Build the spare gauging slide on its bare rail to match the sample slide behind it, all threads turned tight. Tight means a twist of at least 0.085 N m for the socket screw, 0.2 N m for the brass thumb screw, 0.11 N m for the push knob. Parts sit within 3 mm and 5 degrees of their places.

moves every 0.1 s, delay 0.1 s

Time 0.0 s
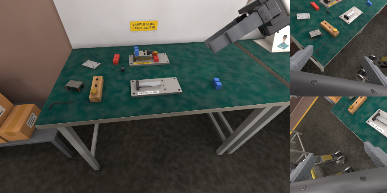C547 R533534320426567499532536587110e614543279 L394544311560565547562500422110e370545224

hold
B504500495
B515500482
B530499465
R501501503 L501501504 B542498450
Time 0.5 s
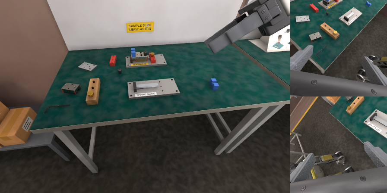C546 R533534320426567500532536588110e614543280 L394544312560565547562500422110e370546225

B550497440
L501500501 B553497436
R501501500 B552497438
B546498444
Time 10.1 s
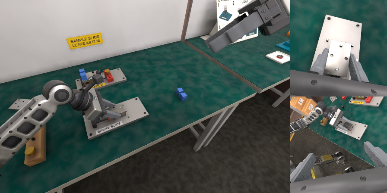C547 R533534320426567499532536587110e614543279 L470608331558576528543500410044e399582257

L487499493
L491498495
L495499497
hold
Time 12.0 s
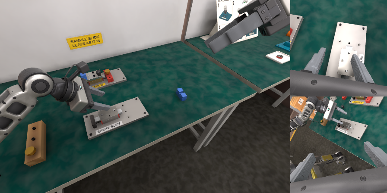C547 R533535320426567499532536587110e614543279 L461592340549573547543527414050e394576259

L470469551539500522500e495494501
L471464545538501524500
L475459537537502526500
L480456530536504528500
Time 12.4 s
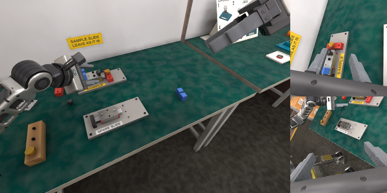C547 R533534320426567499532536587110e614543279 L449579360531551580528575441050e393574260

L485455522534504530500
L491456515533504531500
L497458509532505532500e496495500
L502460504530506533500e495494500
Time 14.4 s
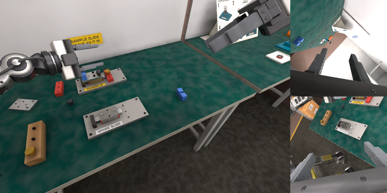C547 R533534320426567499532536587110e614543279 L460564358574524563490411545050e381550263

L462541502507505544500
L454537503505504544500
L446532503503503545500
L439527502502502545500
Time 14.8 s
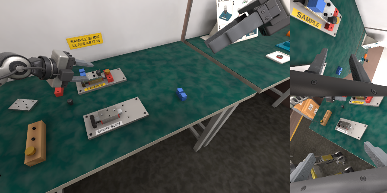C547 R533534320426567499532536587110e614543279 L444582359550559563553422532050e379542263

L435519501500501544500
L434512499498500542500
L441509498497499536500e500492502
L453511498497498528500
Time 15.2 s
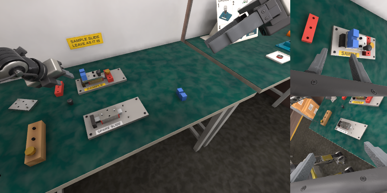C547 R533534320426567499532536587110e614543279 L415591360503578563591472530050e378539263

L472515499499498517500
L488518499499499508500
L496512499
L500505500500500500500
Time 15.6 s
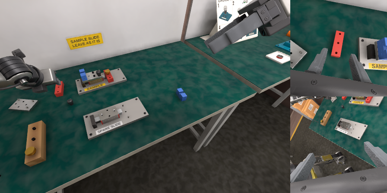C547 R533535320426567499532536587110e614543279 L401598359479577561595501532050e379539264

hold
L500500500
L500501500
L499507505
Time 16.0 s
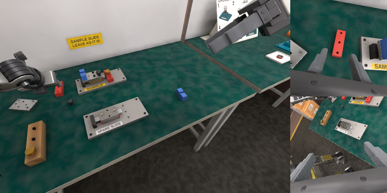C547 R533535320426567499532536587110e614543279 L401598359479577561595500532050e379540264

L498514510
L497520511
L496522510
L498520508
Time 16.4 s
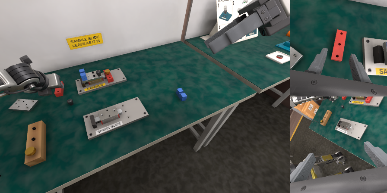C547 R533535320426567499532536587110e614543279 L400605363479577561595500532050e381542267

L499517506
L499514504
L499510503
L499505502
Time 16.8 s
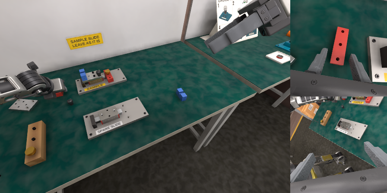C547 R533535320426567500532536587110e614543279 L399613366479577561595500532050e384546270

hold
hold
L500500499500500500460
L500500500500500500460
L500500500500500500460
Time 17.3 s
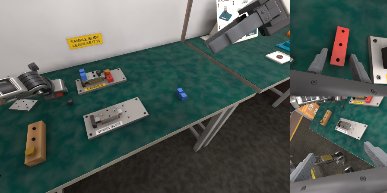C547 R533535320426567499532536587110e614543279 L399613366479577561595500532028e384547270

L500500500500500500490
L500500500500500500490
L500500500500500500490
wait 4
L501486500
L502471499e494485497
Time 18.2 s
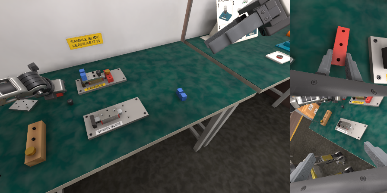C547 R533535320426567499532536587110e614543279 L399613366479577561595500532027e384546270

L507458497e493479497
L515453493
L527456488500499500500
L539464483500498500500
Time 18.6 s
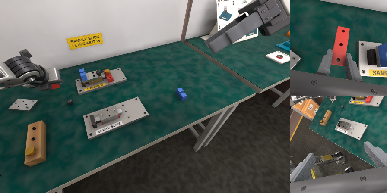C547 R533535320426567499532536587110e614543279 L402597364479577561595500532027e381539268

L547477479500498500500
L551488478500498500500
L553496477500498500500e514500519
L554499476500498500500
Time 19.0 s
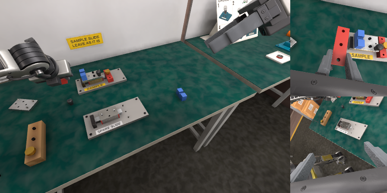C547 R533535320426567499532536587110e614543279 L425585354477577560594500535027e385536273

L554500476500498500500
L554500476500498500500
L554500476500498500500
L554500476500497500500e537505529
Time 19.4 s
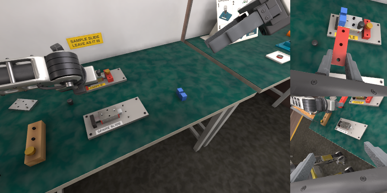C547 R533534320426567499532536587110e614542279 L448585343475577559592500538027e397539285

L553500476e541500528
L553502477500498500500e546488528
L550512477500498500500e549484525
L544521480500498500500e550485520
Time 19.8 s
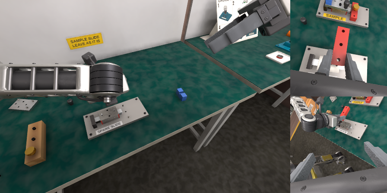C547 R533535320426567499532536587110e614542279 L472587332473576559591500542027e418536297

L531529486e538494512
L518532492e525508505
L508529496
L503523498
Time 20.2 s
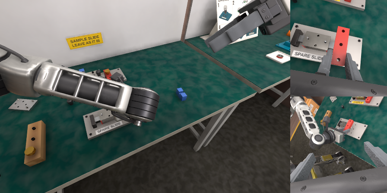C547 R533534320426567499532536587110e614543279 L483598327472576558590500543027e429536300

L501512499
hold
L500500500
L500500500
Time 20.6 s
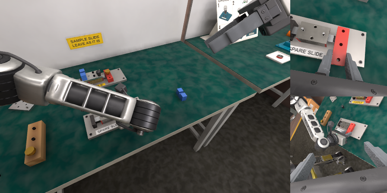C547 R533534320426567499532536587110e614543279 L484604326473577558590500543027e431540300

L499500501
L496501507501499500500
L494503513501499501500
L495506511
L497508506
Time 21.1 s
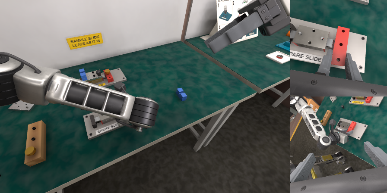C547 R533534320426567499532536587110e614543279 L482606330471576558590500544027e430540300

L499508502
L500507501
L500507500
L500507500
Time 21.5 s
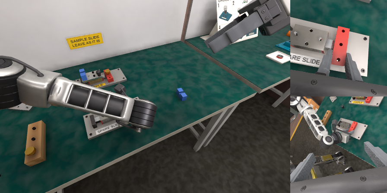C547 R533534320426567499532536587110e614543279 L482609331472576558590500543027e430542300

hold
hold
hold
L500502499500500500510
L500502500500500500508
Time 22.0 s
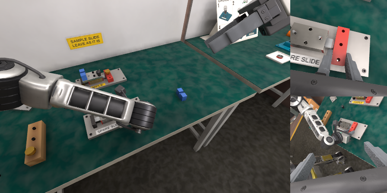C547 R533534320426567499532536587110e614543279 L482610331472576559590500544029e430543300

hold
hold
hold
hold
L499485500
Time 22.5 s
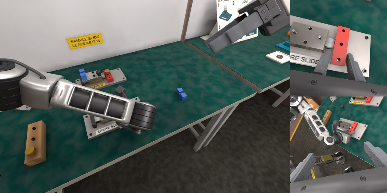C547 R533534320426567499532536587110e614543279 L482611331472576559590500544035e430543299

L496471500500499500540
L479468502500494500540
L459472506500489501531
L445483508500486501500e465485490
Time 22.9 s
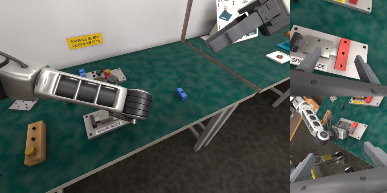C547 R533534320426567499532536587110e614543279 L473598332466576556586500551080e422536298

L438495509501484501500e462491486
L435500508501483501500e462495483
L435500508501483502500
L436499508501483502500
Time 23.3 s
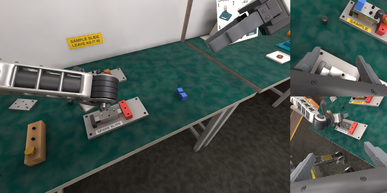C547 R534534320426567500532536587110e614542279 L444596336452574547570501571080e405532291

L436499509501483502500
L436499508501483501500
L436499508501483501500e477496481
L436499508501483501500e483496484
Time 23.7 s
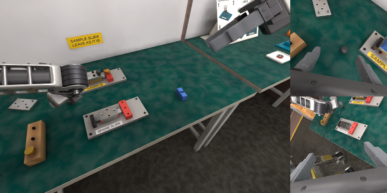C547 R533534320426567500532536587110e614542279 L419596340442573535552501585080e395532285

L437499507501483501500e486499486
L438500506501483502500e490499490
L439500507501484502500
L445499507501485501500
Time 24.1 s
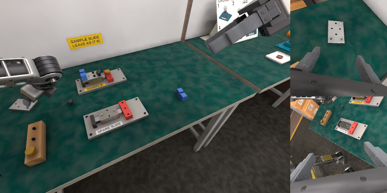C547 R533534320426567499532536587110e613542279 L387595344432571517525500597080e388531278

L454501505501487500500
L469507504500492501500
L484512503500496501500
L494509501
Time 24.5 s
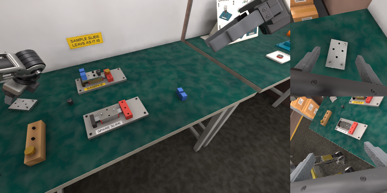C547 R533534320426567500532536587110e613542279 L373598346430571507511500599080e389533278

hold
hold
hold
L493510502
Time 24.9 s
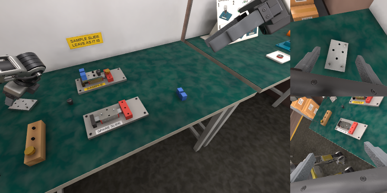C547 R533534320426567499532536587110e613542279 L372599346430571508511500599080e389534278

L486521503
L486526503
L489525503
L492520502
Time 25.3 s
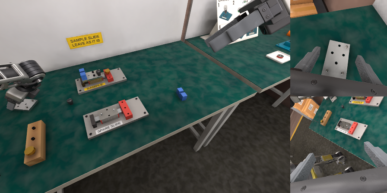C547 R533534320426567499532536587110e614542279 L367608347430571507511500599080e390538279

L495515501
L498508500
L499502500
hold
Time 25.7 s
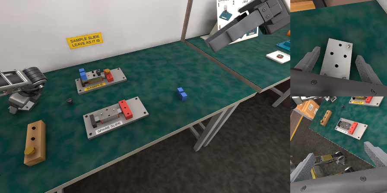C547 R533534320426567499532536587110e614542279 L365613347430571508511500599080e392541280

L500500500500501500460
L500500500500501500460
L500500500500500500460
L500500500500500500490
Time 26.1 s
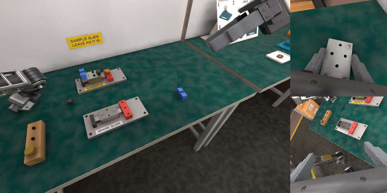C547 R533534320426567499532536587110e613542279 L365613347430571508512500599057e392541280

L500500500500500500490
L500500500500500500490
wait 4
L501485500500501500500
L504471499500504500500
L516469498501514500500e482478484
L528475496500524500500e478478475
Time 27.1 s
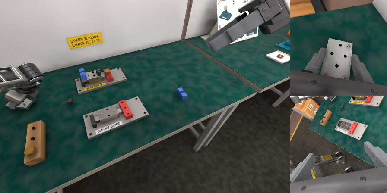C547 R533534320426567499532536587110e614542279 L366607347430571510515500599057e389538278

L535484495500530500500e480485475
L539493495500533500500
L541497494500534500500
L541496494500534500500
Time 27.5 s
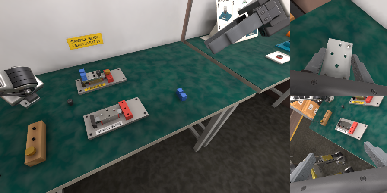C547 R533535320426567499532536587110e614543279 L383600345444571543560500580057e378531264

L541496493500533500500
L542497493500533500500
L542497492500534500500e491496480
L542497491500534500500
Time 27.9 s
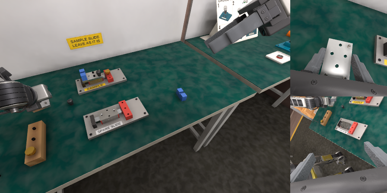C547 R533535320426567499532536587110e614543279 L401599341472570565592500539057e373530254

L543496490500534500500
L543496490500534500500
L543497489500534500500
L542497488500533500500
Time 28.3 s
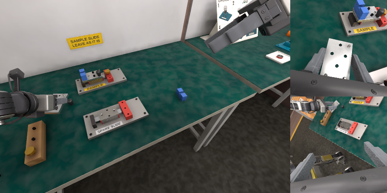C547 R533534320426567499532536587110e614543279 L418597337504570571600500494057e372530249

L542497487499533500500e500498500
L542496487500533500500
L538497487500530500500
L532497489500527500500
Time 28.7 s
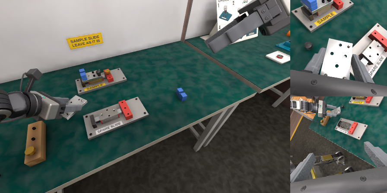C547 R533534320426567499532536587110e614542279 L439595330541570558581500441057e372526251

L529497490500525500500e507492517
L529497489500525501500e505501514
L526501489500523500500
L518508492500516499500
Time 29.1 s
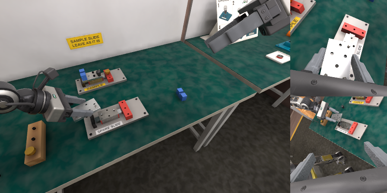C547 R533534320426567499532536587110e614543279 L451594326558571540557501418057e374525256

L510511495500508500500
L504506498500503500500
hold
hold
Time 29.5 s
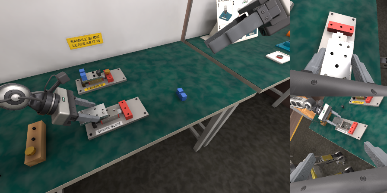C547 R533535320426567499532536587110e614543279 L456598324564571530543500410057e376528260

L507500504
L515500509
L518501511501500499500
L516502509
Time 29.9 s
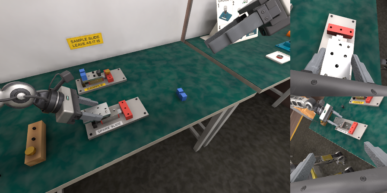C547 R533535320426567499532536587110e614543279 L460598326564570530543500410057e379528265

L511505506
L505507503
L501508501
L500507500
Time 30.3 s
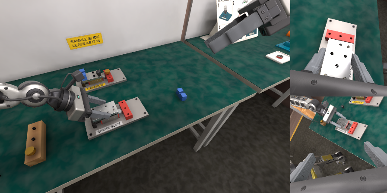C547 R533535320426567499532536587110e614543279 L464601329565570531543500410057e381529269

L500507500
L500506500
L500503500
hold
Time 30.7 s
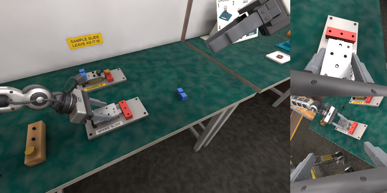C547 R533535320426567499532536587110e614543279 L465603329565570531543500410057e382530269

hold
L500502500500500500515
hold
hold
hold
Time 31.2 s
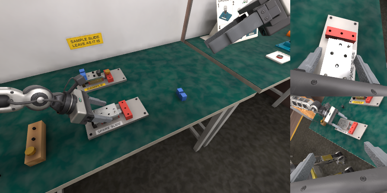C547 R533535320426567499532536587110e614543279 L465604329565570531543500410072e382531270

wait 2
L499487500
L496476498499498501460
L484477493496490505460e496467490
L470484489492482509466e493467483
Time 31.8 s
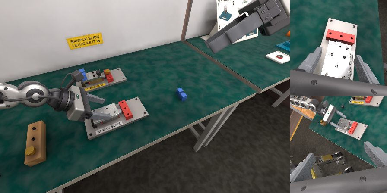C547 R533535320426567499532536587110e614543279 L464598328564570531544500410062e381527268

L459491485489475512500e487488473
L448500481487469514500e484507468
L441504479484465515500e484515468
L440505476481463513500
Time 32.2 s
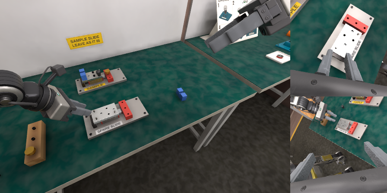C547 R533534320426567499532536587110e614543279 L443594321533587538578498437028e374523253

L442506474479463510500
L444505473478465507500
L449504474479468504500
L457503477481472502500
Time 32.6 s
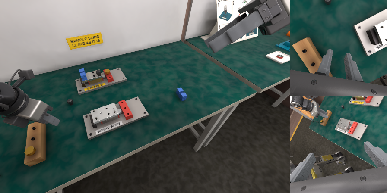C547 R533534320426567499532536587110e614542279 L418596310504598518599498487028e371524245

L469506483486479501500
L482512490492488501500
L491512494495494501500
L497506498
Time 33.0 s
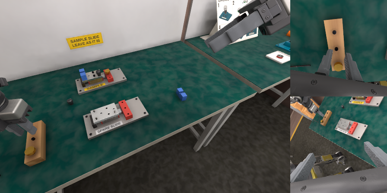C547 R533534320426567499532536587110e614542279 L406600304500600502599500514028e370525243

hold
hold
hold
L501509500
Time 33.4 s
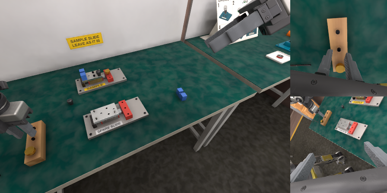C547 R533534320426567499532536587110e614542279 L406600303500600500599500516028e370525244

L501518500
L500518500
L500513500
L500507500
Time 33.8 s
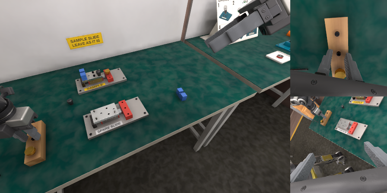C547 R533534320426567499532536587110e614542279 L406607303500600500599500515028e371527246

hold
hold
L500500500500500500472
hold
hold
